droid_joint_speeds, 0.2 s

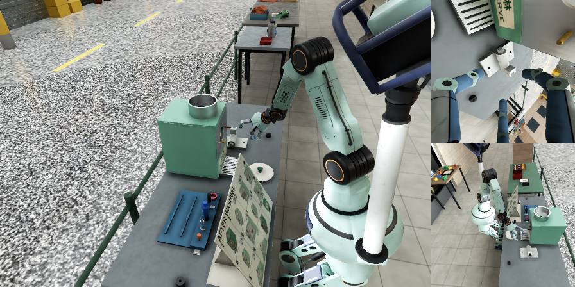R joints 51 22 128 -40 -24 45, 352 -398 917, 55 -40 -73, 45 -59 67, 75, tips 0 -46 147, 39 23 147, -40 22 147. Torso joints 242. Base. Camera 208 793 1714, 21 -78 -59, -97 -24 -4

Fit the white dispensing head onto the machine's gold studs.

[-0.12, 0.26, -0.76, 0.76, 1.27, 0.65, 0.47, 0.000, 0.000, 0.000, 0.000, 0.000, 0.000, 0.000, 0.000, 0.000, 0.000, 0.000, 0.000, 0.00]
